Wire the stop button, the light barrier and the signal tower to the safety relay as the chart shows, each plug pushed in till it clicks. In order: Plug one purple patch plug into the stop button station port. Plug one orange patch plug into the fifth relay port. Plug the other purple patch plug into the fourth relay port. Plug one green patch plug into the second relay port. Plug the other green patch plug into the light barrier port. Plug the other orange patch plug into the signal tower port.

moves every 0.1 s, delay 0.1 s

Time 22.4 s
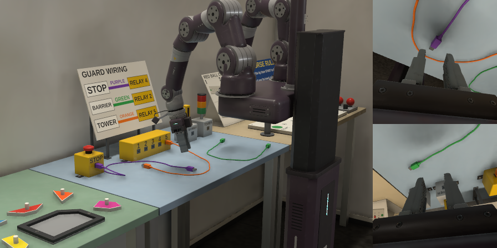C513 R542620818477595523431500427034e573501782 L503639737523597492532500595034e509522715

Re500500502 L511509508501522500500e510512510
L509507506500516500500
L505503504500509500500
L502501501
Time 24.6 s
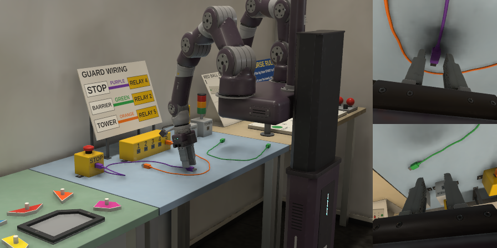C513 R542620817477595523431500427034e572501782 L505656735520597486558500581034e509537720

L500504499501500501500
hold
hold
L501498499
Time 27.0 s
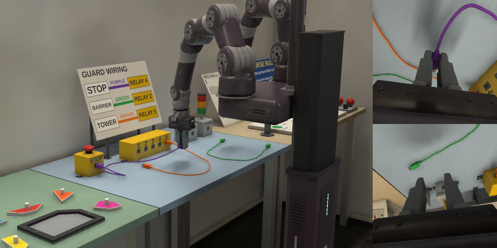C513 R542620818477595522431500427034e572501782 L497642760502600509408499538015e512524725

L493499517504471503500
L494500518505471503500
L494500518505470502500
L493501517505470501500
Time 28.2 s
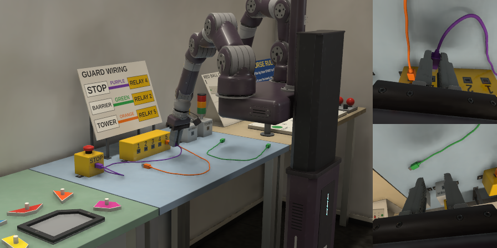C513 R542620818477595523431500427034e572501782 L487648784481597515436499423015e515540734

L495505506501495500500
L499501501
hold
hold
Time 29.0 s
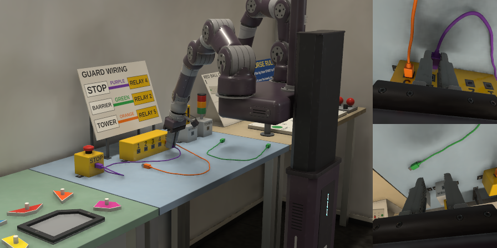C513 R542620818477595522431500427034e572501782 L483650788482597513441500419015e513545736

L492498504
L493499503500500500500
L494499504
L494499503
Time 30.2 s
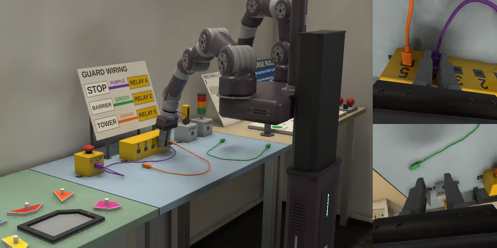C513 R543620817476595523431500427034e572501782 L476650793483598512441500419015e509552737

L497499501
L502499498
hold
L502499497
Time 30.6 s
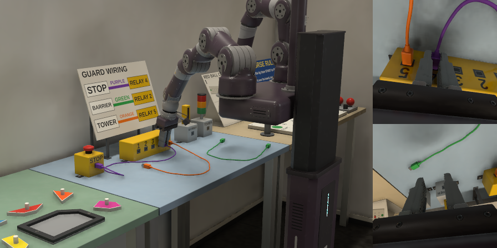C513 R542620818477595522431500427034e572501782 L476650793482597513441500419015e510550736

hold
hold
R501501504500506500500 L502499498499500500519
R502503510500512500500 L502497497
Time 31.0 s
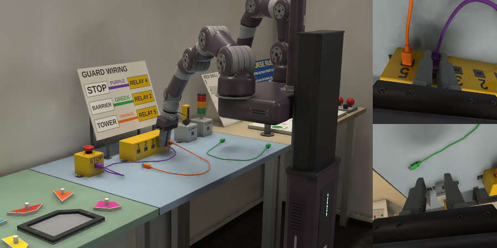C513 R542620818477595523431500428034e572502782 L476650793482597513441500419015e510550736

R503506514500518500500 L504488494
R503508516500523500500 L505478490
R503510516500526501500 L506470481500499500500
R503512516500528501500 L504465471501498500500
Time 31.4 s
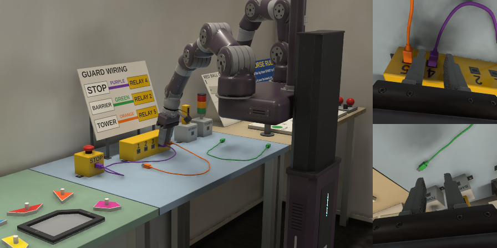C513 R543624825484595528413500451034e572508782 L478644790482597513441500419034e511540734

R503513515501529500500e495525500 L501464461501498501500
R504514515501529500500e490522506 L498468455500497502500
R503515516501528500500e489521510 L493473451500497501500
R503517516501528500500e488522511 L491477449500497501500
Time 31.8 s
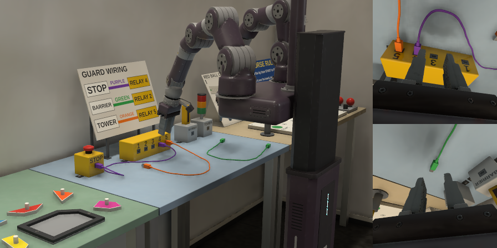C513 R545631832497595531400500492034e569518784 L478630774479597515444500417034e513521722

R503518515501527500500e490524511 L489481446500496501500
R503519513501526500500 L487485445500496502500
R503518511501522501500 L486488445499497502500
R502515509501516501500 L486489445499498501500
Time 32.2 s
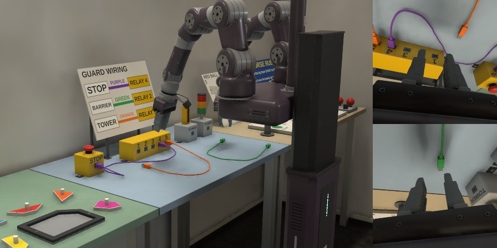C513 R546639838510595530405500530034e565528790 L473622752476596516448501415034e513511707

R501509506501509500500 L485492444499497501500
L485494444500497502500
L485496444500498502500
L484497444500498501500
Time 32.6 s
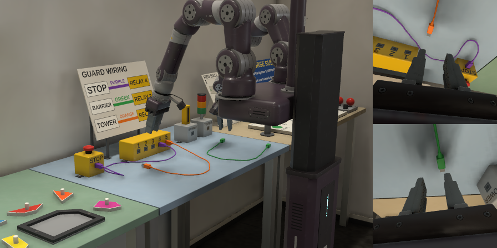C513 R547643840513595529409500541034e564532791 L467619729474595516451501413034e510504696

L485499445499497501500
L486501448
L488501456499498501500
R501499499 L491501465
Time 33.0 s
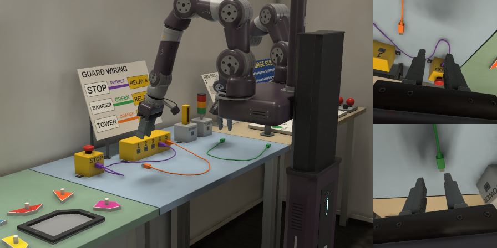C513 R546643840513595529409500541034e564532791 L461619708473595515453500412034e500499688

L495500479
hold
L501499498
hold
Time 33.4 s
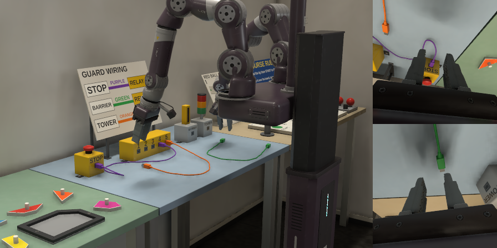C513 R547643840513595530409500541034e564532791 L460619701472595515454500411034e498499685

L500499499
hold
R498503500
R495511503
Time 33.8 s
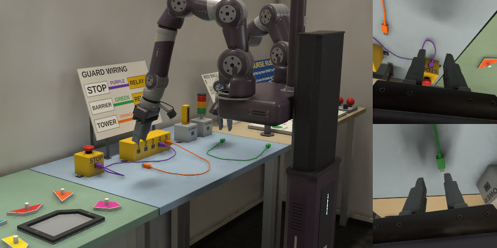C513 R546643840513595530409500541034e563532791 L459619701472595514454500411034e498499685

R493518504500499500500
R493522504
R494522503500499501500
R497520501500499501500
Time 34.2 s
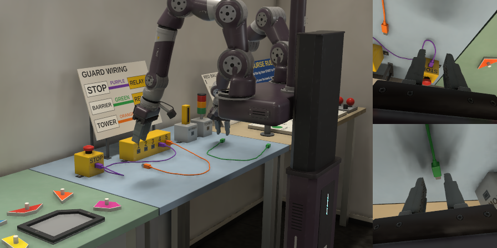C513 R543651842513595529408501540034e561541794 L459619701472595514454500411034e498499685

R500515499
R500511499
R500506499500500500466
R501502500
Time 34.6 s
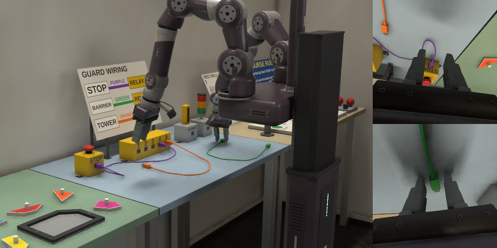C513 R543658842513595529408500540032e560546794 L460619701472595514454500411034e498499685

hold
hold
R500495498500499500500
R497486495500497500500
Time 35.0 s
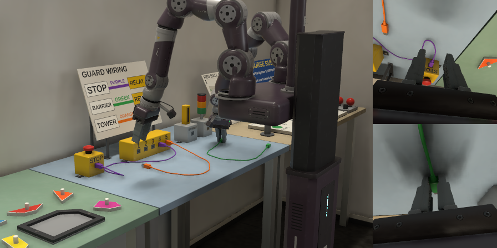C513 R543658842513595529408500539015e560545794 L459619701472595514454500411034e498499685

R490478490501491501500
R483475481500484500500
R475477472500479500500
R469480465500477500500
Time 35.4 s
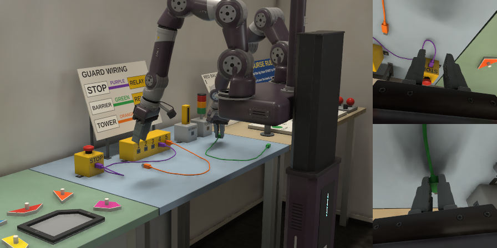C513 R537649836507595532403500523015e559536788 L459619701472595514454499411034e498499685

R466485461499477500500
R465489460499477500500
R464491460499478500500
R465493458499479500500
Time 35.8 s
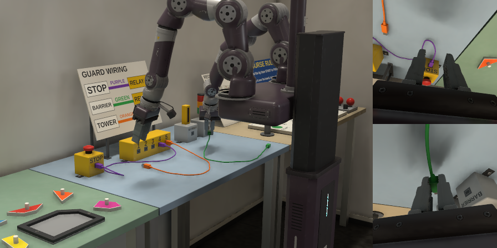C513 R523643820497595532401500489015e555530778 L459619701472595514454500411034e498499685

R464495458499480500500
R464497458499480501500
R464498458499481501500
R464500458499481501500
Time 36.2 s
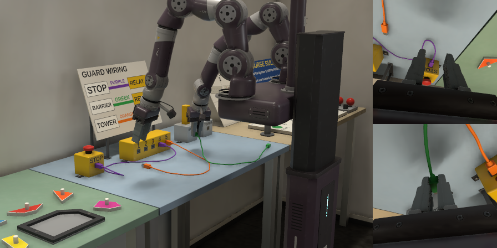C513 R508641803487595530408500461015e549528769 L459619701472595514454500411034e498499685

R465502459500482500500
R464502459500482500500
R463503460499482501500
R463506461499483501500
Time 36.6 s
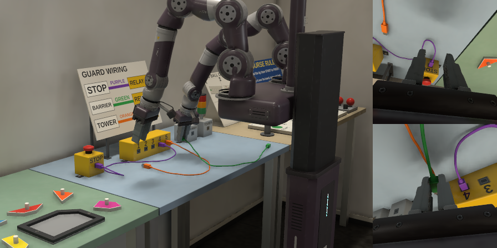C513 R492642785481595526421501438015e541531761 L459619701472595514454500411034e498499685

R464508463499484501500
R465510467499484501500
R469511475500487501500
R476511483500493501500
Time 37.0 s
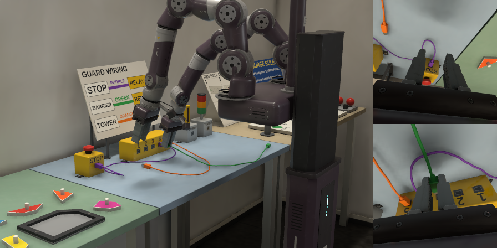C513 R477647771475595520437500422015e532537755 L459619701472595514454500411034e498499685

R484507490499497501500
hold
hold
R501499500
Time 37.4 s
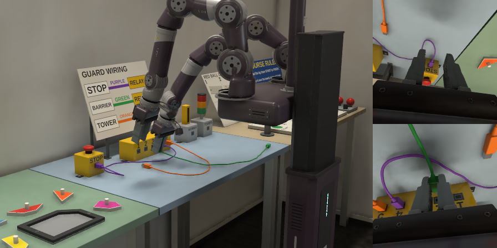C513 R472649767474595518441499419015e530540754 L459620701472595514454500411034e498499685

hold
R499500502
R496501506
R494501509
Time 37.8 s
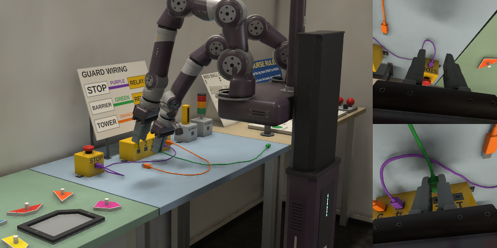C513 R471650768474595518441499419015e529540754 L459620701472595514454500411034e498499685

R492500509
R493500508
R494499506
R495499505
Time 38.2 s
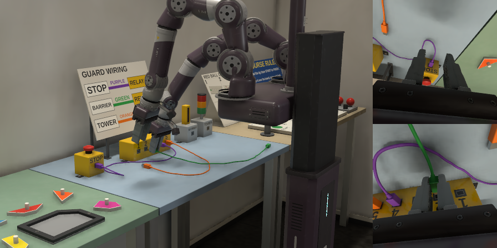C513 R467650771474595518441499419015e527542756 L459620701472595514454500411034e498499685

R495498505
R496499505
R495498504
R494498505
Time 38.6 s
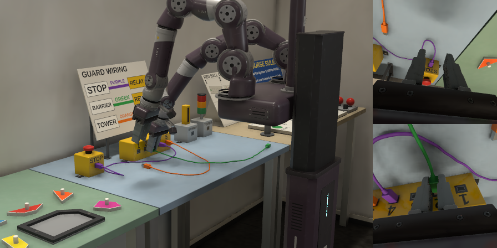C513 R465650773474595518441499419015e526543757 L459620701472595514454500411034e498499685

R492499506
R492499507
R491499508
R490499508
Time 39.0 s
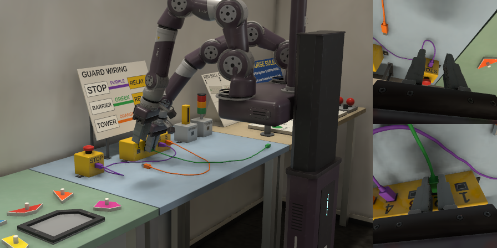C513 R463650774475595518441499419015e525545758 L460619700472595514454500411034e498499685

hold
R496499504501500502500
R501499500
R503499498
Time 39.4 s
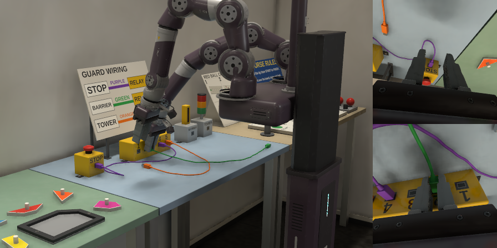C513 R463650775474595518441500419015e525545758 L460619700472595514454500411034e498499685

hold
hold
hold
R503498499500500500519
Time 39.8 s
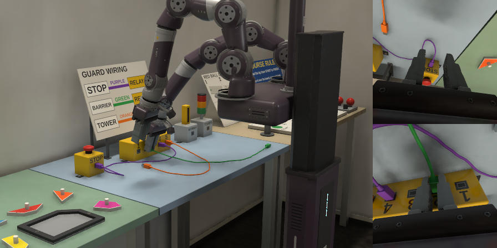C513 R463650775473595519441499419015e526544758 L459620701472595514454500411034e498499685

hold
hold
hold
R504495500
